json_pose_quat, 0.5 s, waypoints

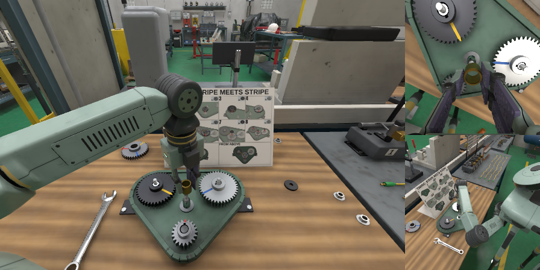R 525 129 120, 0 0 -100, 73 -68 0, 27. Base. Camera 242 20 484, 80 18 -57, 22 -98 0
{"arm": {"position": [0.525, 0.129, 0.120], "rotation": [0.001, 0.916, 0.400, -0.001], "gripper": 0.027}, "base": [0.000, 0.000, 0.000]}

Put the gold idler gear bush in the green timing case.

{"arm": {"position": [0.522, 0.132, 0.089], "rotation": [0.001, 0.915, 0.404, -0.002], "gripper": 0.018}}
